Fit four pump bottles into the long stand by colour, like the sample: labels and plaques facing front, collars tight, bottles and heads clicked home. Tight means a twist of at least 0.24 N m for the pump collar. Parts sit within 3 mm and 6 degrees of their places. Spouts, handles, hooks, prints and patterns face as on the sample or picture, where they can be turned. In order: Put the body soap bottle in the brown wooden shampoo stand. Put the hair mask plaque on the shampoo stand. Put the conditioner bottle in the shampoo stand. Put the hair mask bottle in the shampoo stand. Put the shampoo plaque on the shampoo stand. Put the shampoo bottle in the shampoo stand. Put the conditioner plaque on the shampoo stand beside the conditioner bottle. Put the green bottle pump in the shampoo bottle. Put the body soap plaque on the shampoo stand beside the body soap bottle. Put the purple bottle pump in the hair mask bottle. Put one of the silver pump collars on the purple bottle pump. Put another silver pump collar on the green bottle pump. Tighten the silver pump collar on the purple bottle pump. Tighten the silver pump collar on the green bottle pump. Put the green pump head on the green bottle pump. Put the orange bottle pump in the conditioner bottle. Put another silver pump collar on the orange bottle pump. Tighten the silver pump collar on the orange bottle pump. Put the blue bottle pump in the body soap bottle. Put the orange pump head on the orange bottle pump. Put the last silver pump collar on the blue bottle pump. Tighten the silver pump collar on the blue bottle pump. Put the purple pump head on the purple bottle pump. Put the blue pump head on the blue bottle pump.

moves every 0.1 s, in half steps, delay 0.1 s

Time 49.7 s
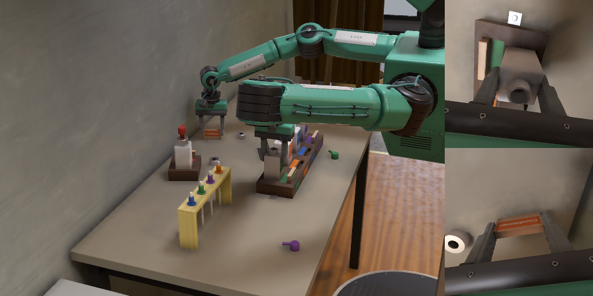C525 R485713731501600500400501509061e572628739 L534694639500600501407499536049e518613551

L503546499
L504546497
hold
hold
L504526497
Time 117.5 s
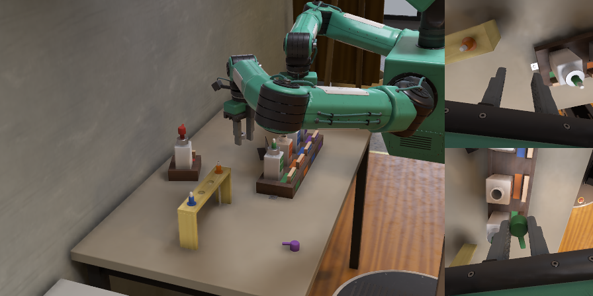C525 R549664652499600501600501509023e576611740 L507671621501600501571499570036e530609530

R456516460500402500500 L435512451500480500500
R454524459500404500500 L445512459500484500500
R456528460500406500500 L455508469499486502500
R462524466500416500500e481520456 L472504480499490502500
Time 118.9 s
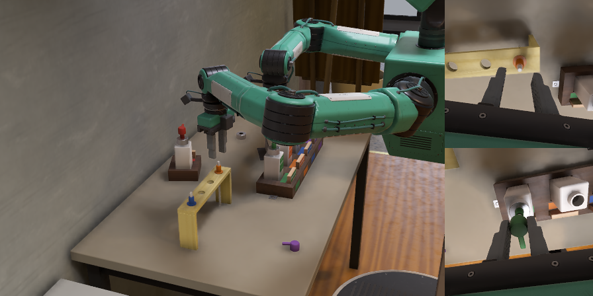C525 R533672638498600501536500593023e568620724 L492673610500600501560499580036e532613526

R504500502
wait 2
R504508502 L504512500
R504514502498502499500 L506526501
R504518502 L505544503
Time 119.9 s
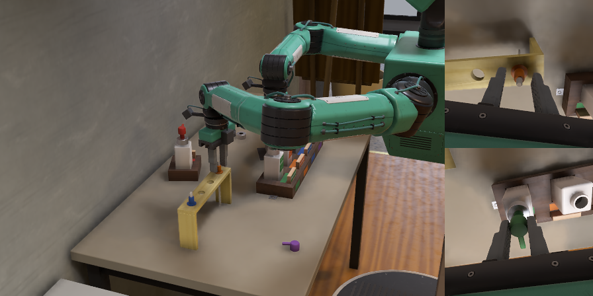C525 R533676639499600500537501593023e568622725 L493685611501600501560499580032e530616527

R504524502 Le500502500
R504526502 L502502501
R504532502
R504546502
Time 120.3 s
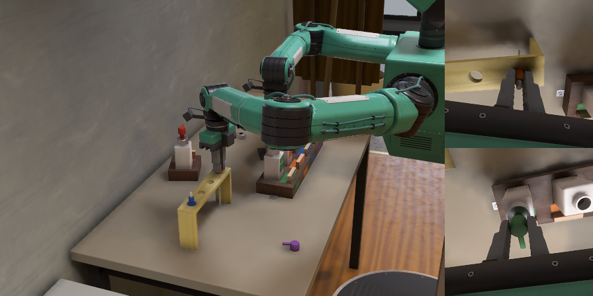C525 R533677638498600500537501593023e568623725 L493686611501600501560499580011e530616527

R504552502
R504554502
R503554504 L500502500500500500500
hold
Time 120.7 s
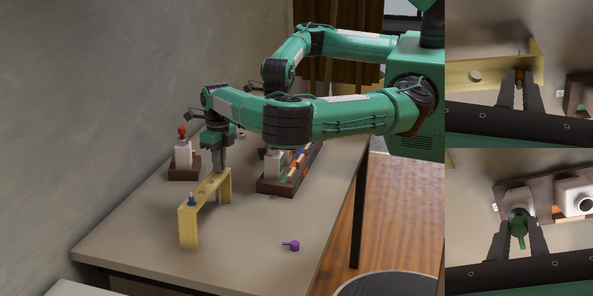C525 R533678638498600499537502593023e568624725 L493686611500600501560499580011e530616527

hold
R504528502
R505508503
R505500503
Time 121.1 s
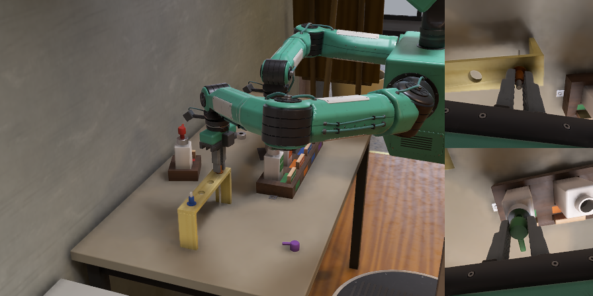C525 R533679638498600499537501593023e568624725 L493686611500600501560499580011e530616527

R504496502
L502502501
hold
hold
R504500502
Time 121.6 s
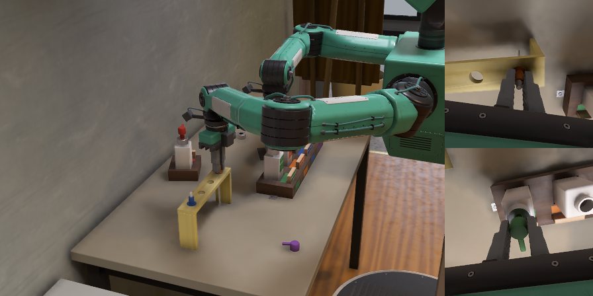C525 R533679638499600500537501593023e568624725 L493686610501600501560499580011e531616526

R504504502
hold
R504504502500500500518
hold
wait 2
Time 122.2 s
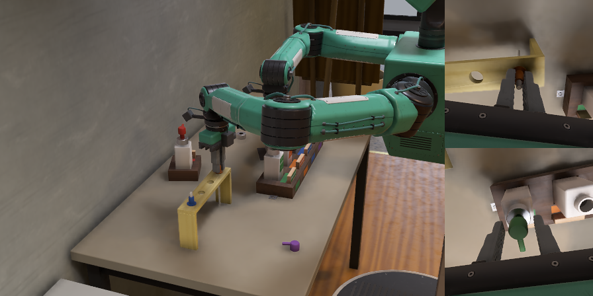C525 R533679639499600500537500593041e568624725 L493686611500600501560499580011e531616527

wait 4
R502500501
R502488501
R504470502
R503444506
R504428514 L502500501
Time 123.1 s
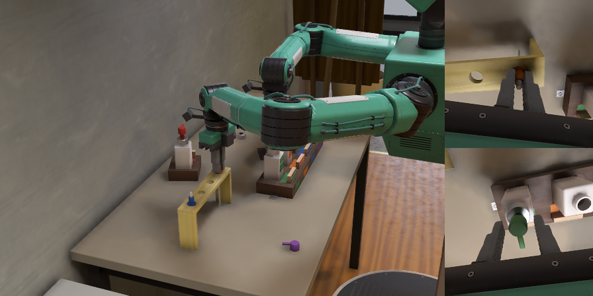C525 R533675639499600500537500593041e568621725 L493686611500600501560499580011e531616527

R508432536 L502488501
R512452561 L502468501
R517476594 L504436502
R521496616 L504408502
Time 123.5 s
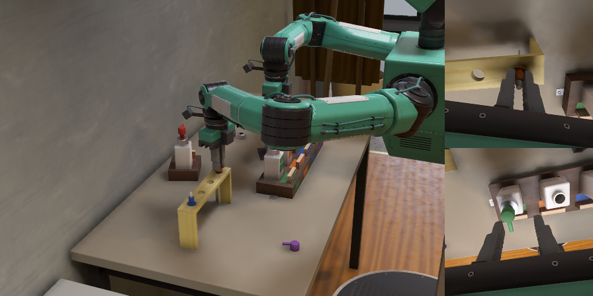C525 R535662648499600500537501593041e573616736 L493681610501600501560499580011e531614526

R523512631 L504384502e509462500
R523526633501500498516 L505372503e508454507
R524538631 L514380512e503454515
R523550633 L527396526e499456522
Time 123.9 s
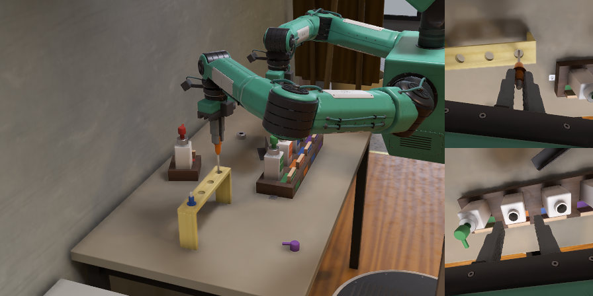C525 R538664672499600500537501593049e582619754 L493660611500600502560499580011e533608526

R521560630502498501500 L548428551e492458532
R521570625 L568456571e486460542
R522576619 L583484586e481464551
R521582616 L591502593e478466561
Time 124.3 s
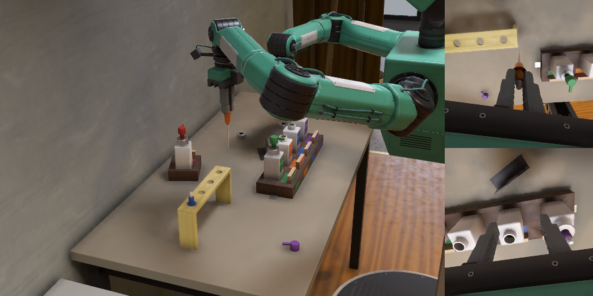C525 R543676699499600500536500593057e598627773 L502643620500600501560499580011e532599532

R518582617 L595514597e477464572
R519580620 L598522601e476466582
R520570622 L596528600e476468590
R521562625 L593532596
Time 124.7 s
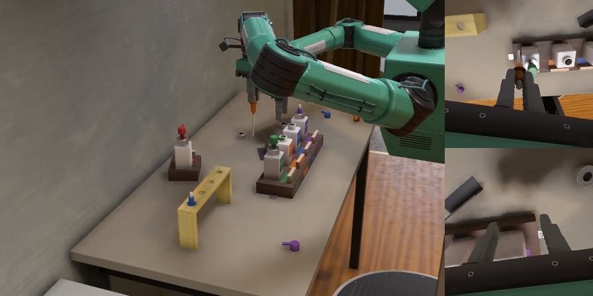C525 R547693724499600500536500593057e616635786 L521645640500600500560500580011e527592547

R519550615500500500500 L583530586502500501500
R518540596 L572526573e487482582
R512526566 L550518550e494486561
R507514538 L530510528e498492533
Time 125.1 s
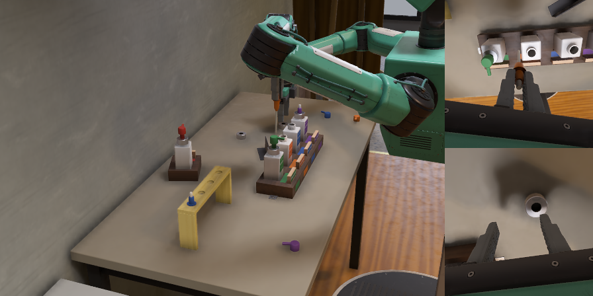C525 R551705748499600500536500593057e632640792 L539651658500600500560500580011e523586567

R501506514 L513506509
R501502503
hold
hold
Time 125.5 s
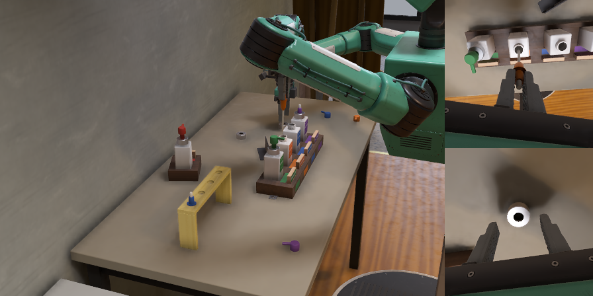C525 R552707754499600501536500593057e635640793 L543652662500600501560499580011e523585572

hold
hold
R500500496 L499502497
R498500495
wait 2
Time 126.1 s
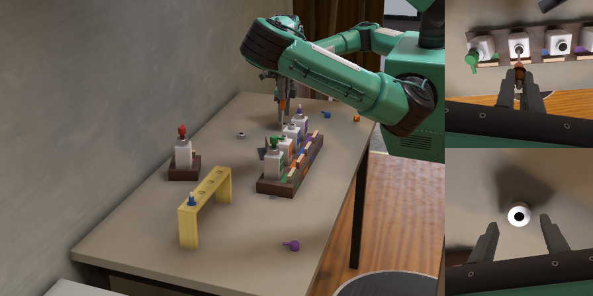C525 R551706753499600501536500593057e635640793 L543652662500600501560499580011e523585572

hold
R504510502 L505510498501500498500
R504520502 L508520498
R504534502 L506530497
R503542499e495510497 L503536499
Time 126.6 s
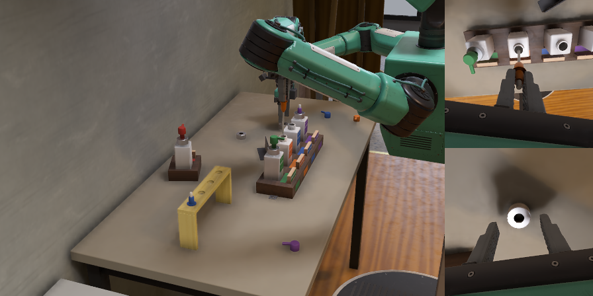C525 R551708753499600501536500593057e635641793 L543654662501600501560499580011e523586572

R503536499 L503546499
R501524498500500500460 L501558498
R501512498500500500460 L501566498e487524511
R501506498500500500460 L501564498e490522515
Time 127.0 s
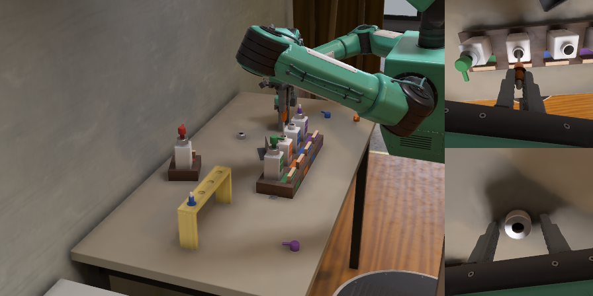C525 R552716753500600500536500593042e634643793 L544665662501600501560498580011e520592574

R501502498500500500465 L503558499500500500500e489522512
L503550499e490522510
L501542498
L503532499
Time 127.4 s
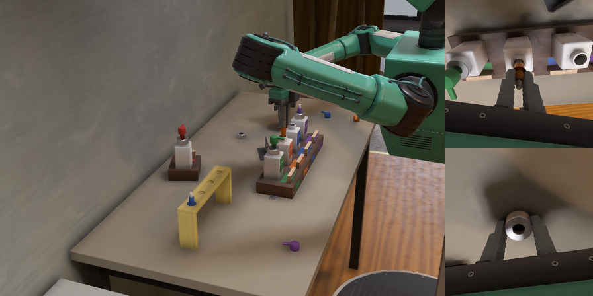C525 R552716753500600500536500593034e634643793 L544676662501600501560499580011e518595576

L503524499
L501518498
L501514498
L501512498
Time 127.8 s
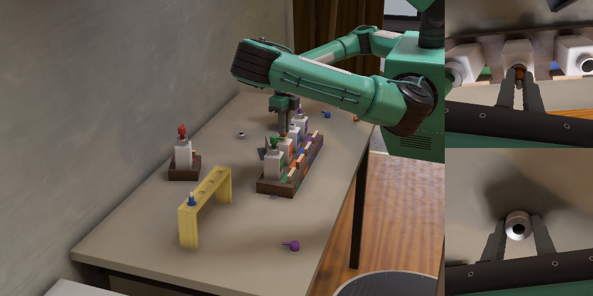C525 R552716753500600500536500593034e634643793 L544682662501600501560499580011e517598577

hold
hold
R502494501 L500502500500500500519
R502480496
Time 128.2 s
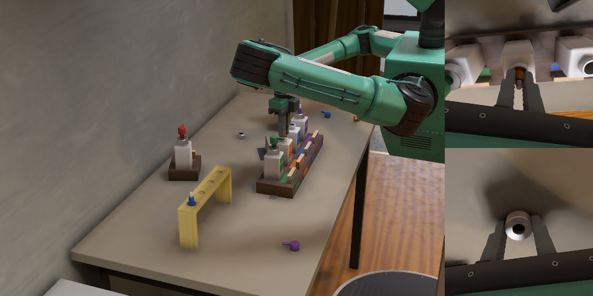C525 R552715753500600500536500593034e634643793 L544682662501600501560499580020e516599577

R500458484502496501500 L503502499
R498438467502492501500 L504500497
R494418440500484500500 L501490498
R493404417500480500500 L501478498
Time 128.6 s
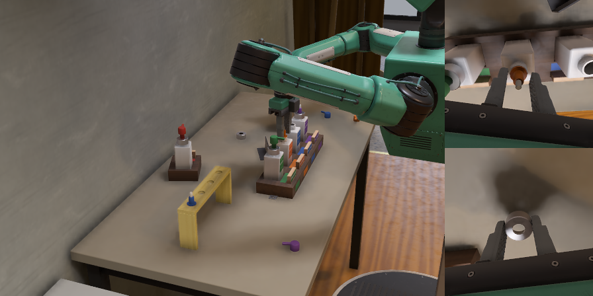C525 R551706749499600501532499595034e633640793 L544682662501600501560499580030e516599577

R493396403500476500500 L501456498
R493398400501476498500e436450475 L499436493e515468481
R491402395501474498500e430448466 L494428478500496500500e519464460
R492406389498474499500e424450459 L485434456500494500500e521474441
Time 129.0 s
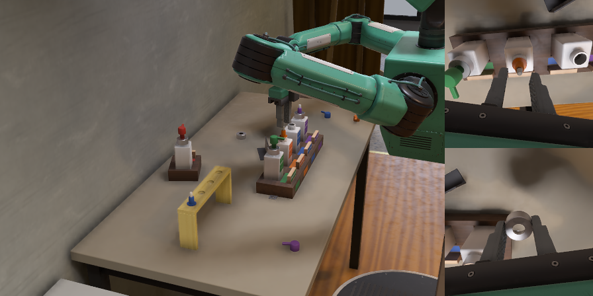C525 R549681726499600501513499599034e618629787 L543670660501600501559499581030e519593573

R490418381498472499500 L474454431500490500500e519492415
R488430375500470500500 L466476411500486500500e521508398
R487450368500468500500 L460496397500484500500e526524385
R489466365500468500500 L457506390500484500500e534534379
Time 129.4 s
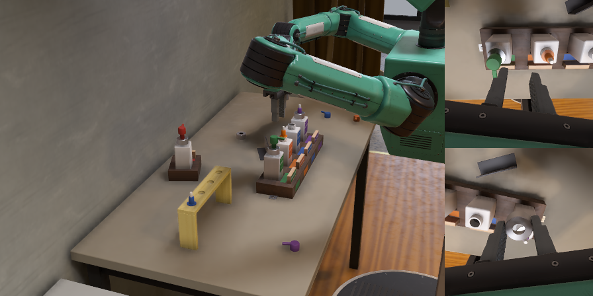C525 R546666700499600501491499600034e601620774 L536663643501600501551498586030e524594551

R489492365500468500500 L456510388498484499500e540540385
R489514369498468499500 L459508391497482501500e544544390
R490532381497470501500 L465506406499484502500e543542407
R493536396499474502500 L471506423499488502500e539536428
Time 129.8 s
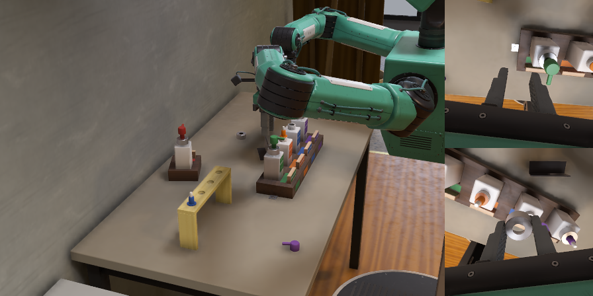C525 R543667673500600501468499595034e583619756 L527665621501600502540498591030e533603528

R496530427499482502500 L482504449497492501500
R497520455500488500500 L490502472
R501508482 L497502489
R502504496 L501502498500500500500
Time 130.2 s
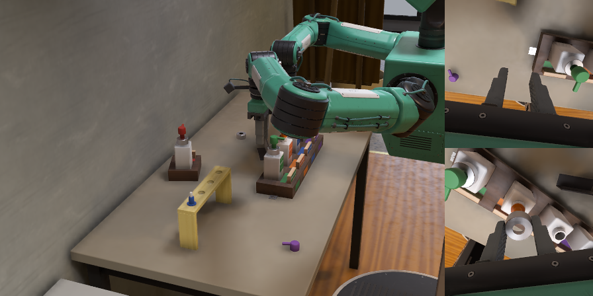C525 R542672661500600501459499591034e578621748 L523665614501600501537499593030e537607522

R504502502497500501500
hold
hold
hold
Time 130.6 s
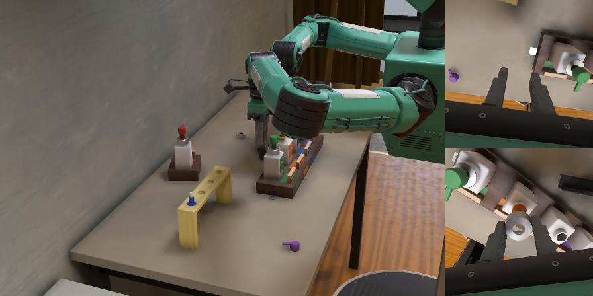C525 R542672661499600500459500591034e577622747 L523665613501600501537499593030e537607521

hold
L504500502
R503500504
L504500502
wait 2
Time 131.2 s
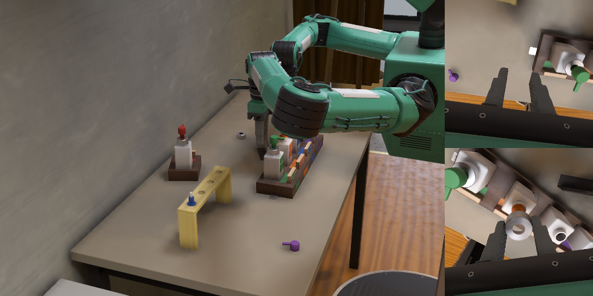C525 R542672662499600500459500591034e578622748 L524665614501600501537499593030e537607521

hold
R503510499
R503520499
R502526501
R502528501
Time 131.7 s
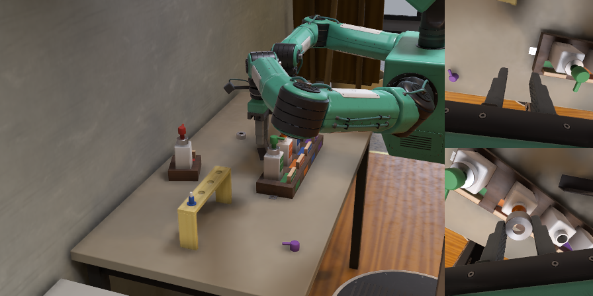C525 R542674662499600500459500591034e577623748 L524665614501600501537499593030e537607522

R504528502
R504526502
R502524501
R503522499
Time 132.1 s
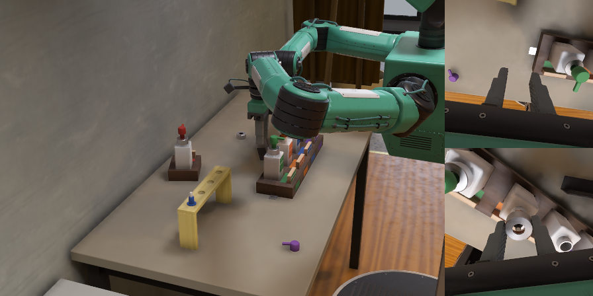C525 R542680662499600500459500591034e577627748 L524665614501600501537499593030e537607522

R503518499
R503516499
R502514501
R502512501
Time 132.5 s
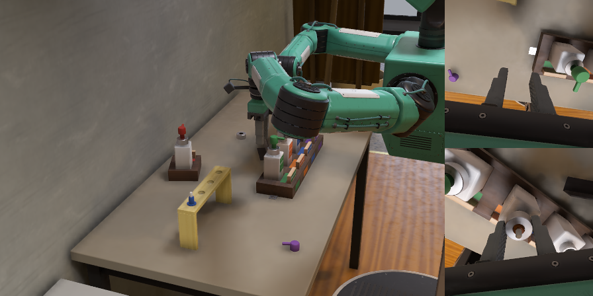C525 R542683662499600500459500591034e577628748 L524665614501600501537499593030e537607522

R502512501
R503512499
R503514499
hold
hold
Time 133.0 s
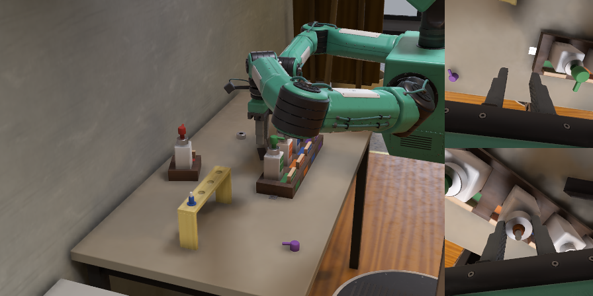C525 R542684662499600500459500591034e577629748 L524665614501600501537499593030e537607522

R502514501500522500500
R502514501500548500500
R502514501500576500500
R502514501500598500500
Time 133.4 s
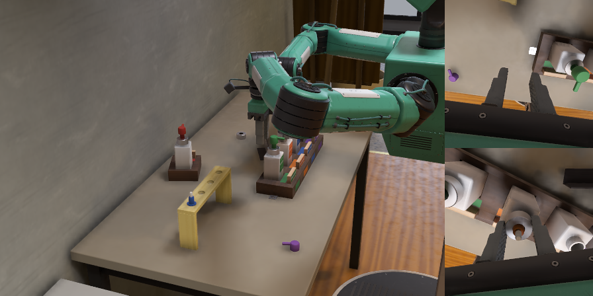C525 R542684662499600500481500598034e577629748 L524665614501600501537499593030e537607522

R502512501500608500500
R502512501500610500500
R502512501500610500500
R502512501500610500500
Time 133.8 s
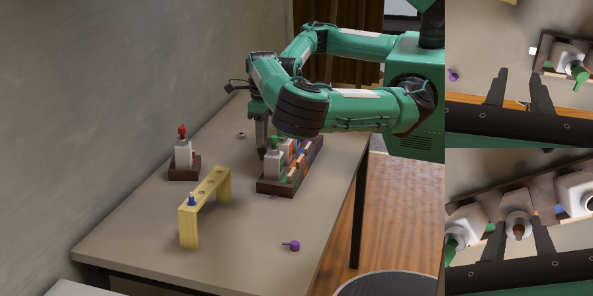C525 R542684662499600500563500578034e577628748 L524665614501600501537499593030e537607522

R504512502500610500500
R504512502500612500500
R504510502500612500500
R504510502499610502500
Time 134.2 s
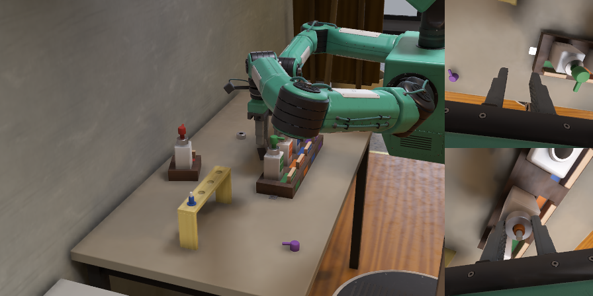C525 R542684661499600500600501509034e577628748 L524665614501600501537499593030e537607522

R504510502499610502500
R504510502500610500500
R504510502500612500500
R504508502500612500500e500494500
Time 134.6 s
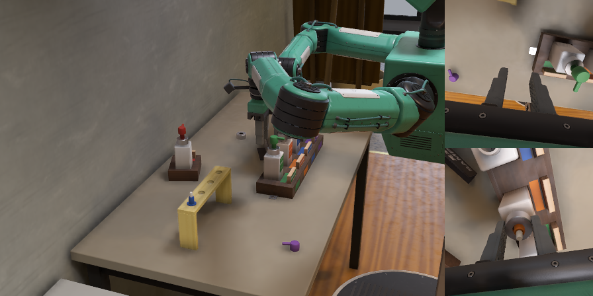C525 R542684662499600500582501443034e577627748 L524665614501600501537499593030e537607522

R504508502500612500500e500494500
R504508500500612500500e500496500
R504508500499610502500e503496504
R504508500499612502500
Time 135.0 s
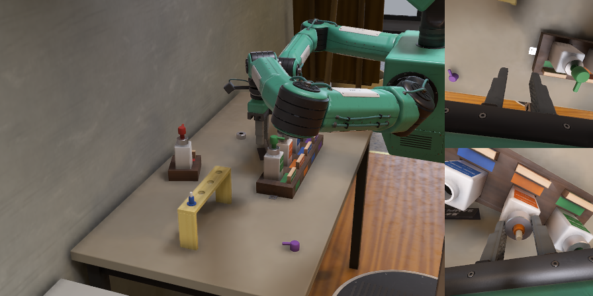C525 R542684662499600500506500400034e577625748 L524665614501600501537499593030e537607522

R504508500500610500500
R504506500498612499500
R504506500498612499500
R504506500498610499500
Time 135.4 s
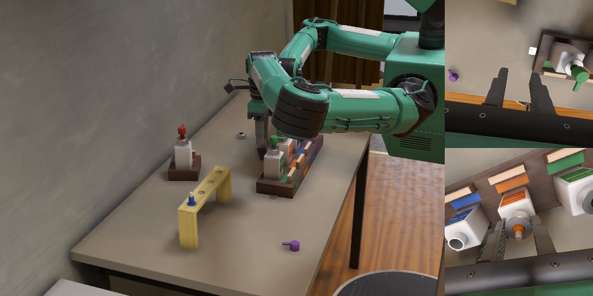C525 R542684662499600501440500420034e577625748 L524665614501600501537499593030e537607522

R504506500499610502500
R504506500499608502500
R504506500499590502500
R503504499499566502500
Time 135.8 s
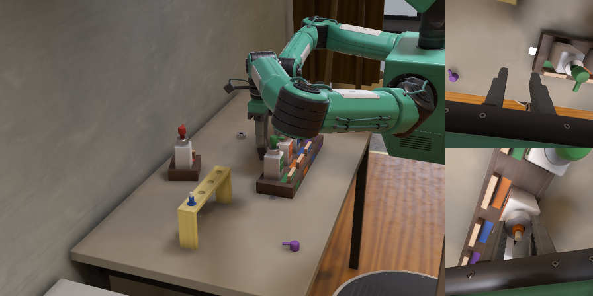C525 R542685662499600501401500484034e577623747 L524665614501600501537499593030e537607522

R503504499499536502500
R503504499499514502500
hold
hold
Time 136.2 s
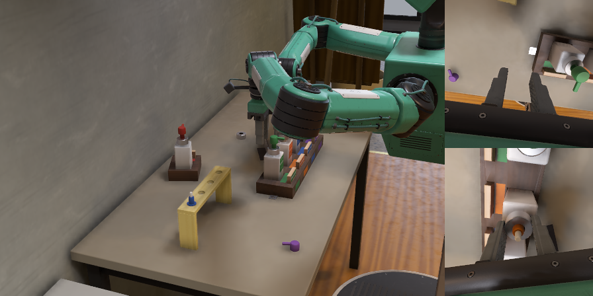C525 R542685662500600501400500506034e577623747 L524665614501600501537499593030e537607522

R503504499499500502514
R503502499
hold
R502500501500496500500
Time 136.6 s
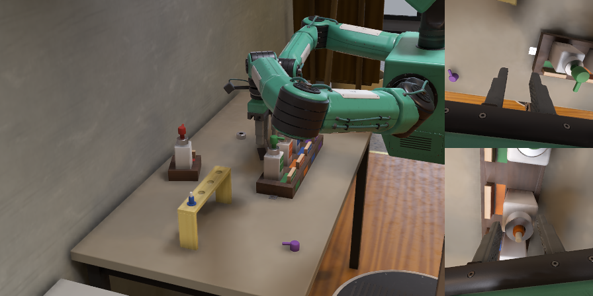C525 R542685662499600500400499506048e577623747 L524665614501600501537499593030e537607522

R502500501500470500500
R503502499500438500500
R504502500500410500500
R502502501500396500500
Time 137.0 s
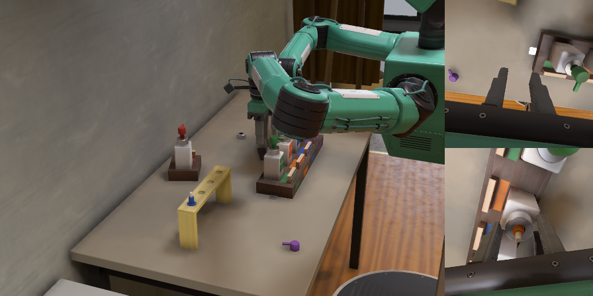C525 R542685662499600500406500466048e577624748 L524665614501600501537499593030e537607521

R502500501500390500500
R502500501500386500500
R503500499500384500500
R502502501500384500500e501500503
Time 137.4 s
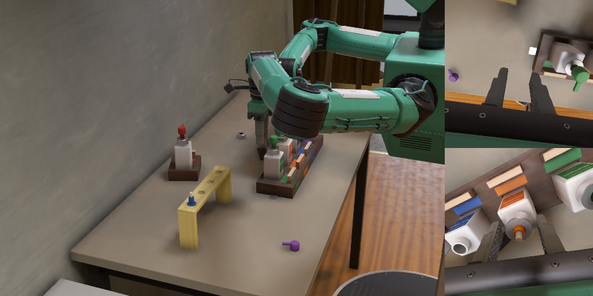C525 R542685662499600500451500413048e577625748 L524665614501600501537499593030e537607522

R502502501500384500500
R504502502499386502500
R504502500500386500500
R502502501500386500500
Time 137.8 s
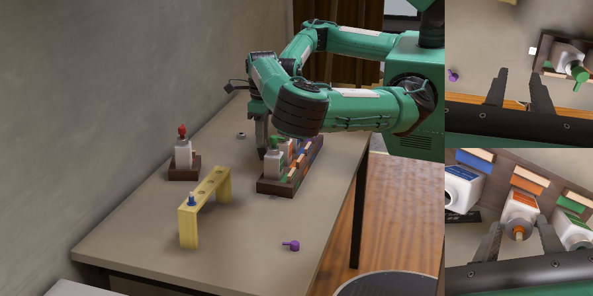C525 R542685662499600500531500405048e577626748 L524665614501600501537499593030e537607522

R501500498500386500500 L502500501
R502500501500386500500
R502500501500386500500
R502502501499386502500
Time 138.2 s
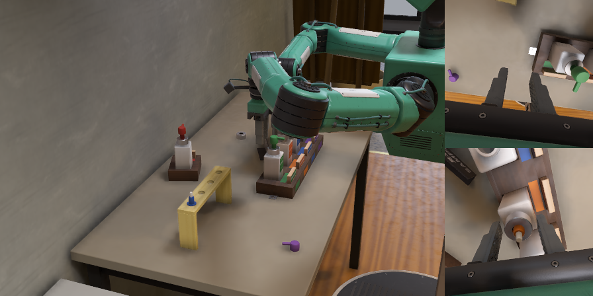C525 R542685662500600500591500459048e577628748 L524665614501600501537499593030e537607522

R503502499499384502500
R504502500500386500500e499496497
R503502499501386498500
R502500501500384500500
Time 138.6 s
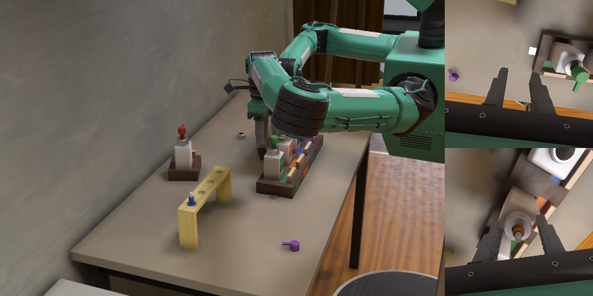C525 R542685662500600500587500550048e577628748 L524665614501600501537499593030e537607522

R502500501500386500500
R504502502502390501500
R503502499500402500500
R503502499500420500500
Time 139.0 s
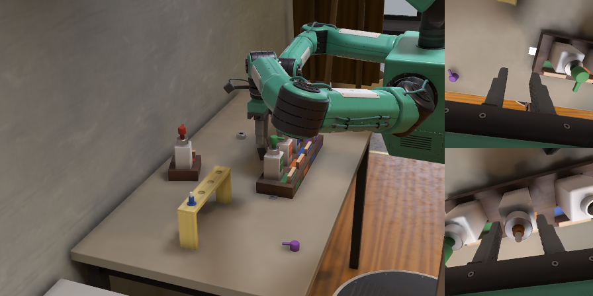C525 R542685662500600500526500597048e577629748 L524665614501600501537499593030e537607522

R502502501500452500500
hold
R502500501
R502500501500500500477
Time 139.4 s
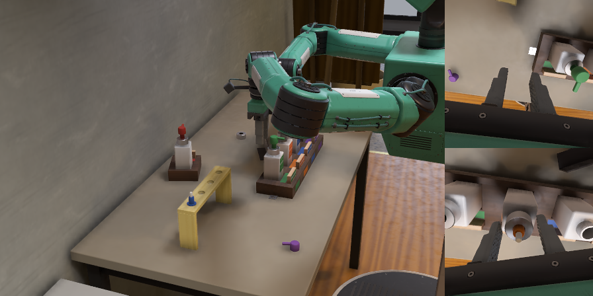C525 R542685662500600500505500600048e577630748 L524665614501600501537499593030e537607522

hold
hold
hold
R502502501500506500500
